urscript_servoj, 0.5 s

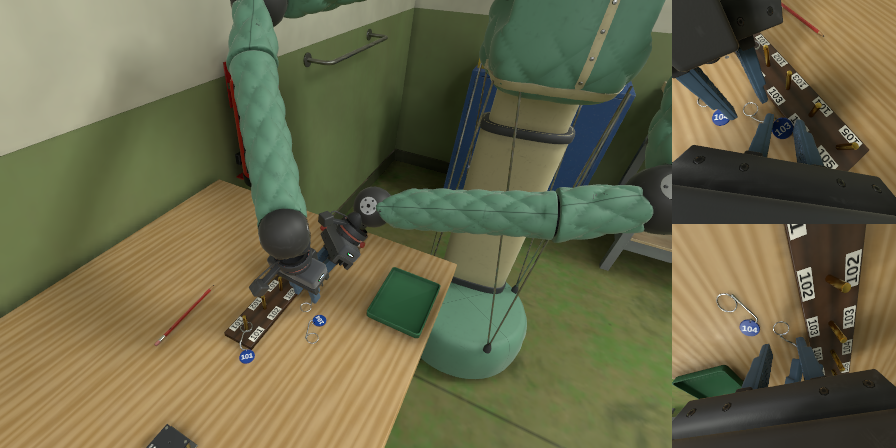R joints 79 48 -117 84 97 -64 -137, 739 -394 44, -25 5 -97, -17 -99 0, 34. L joints 53 -3 -96 77 -163 50 48, 680 -410 37, 50 -47 -72, -77 -62 -14, 29. Torso joints 887. Camera 1190 -147 640, -73 -30 -62, -40 92 2
servoj([1.3818, 0.8456, -2.0414, 1.4739, 1.6899, -1.1230, -2.3935]) # right
rq_move(176) # right
servoj([0.9284, -0.0543, -1.6810, 1.3424, -2.8532, 0.8767, 0.8444]) # left
rq_move(189) # left
set_torso([0.887])

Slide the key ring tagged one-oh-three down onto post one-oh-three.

servoj([1.3799, 0.8475, -2.0393, 1.4753, 1.6923, -1.1214, -2.3851]) # right
servoj([0.9274, -0.0677, -1.6781, 1.3238, -2.8514, 0.8722, 0.8405]) # left
rq_move(198) # left
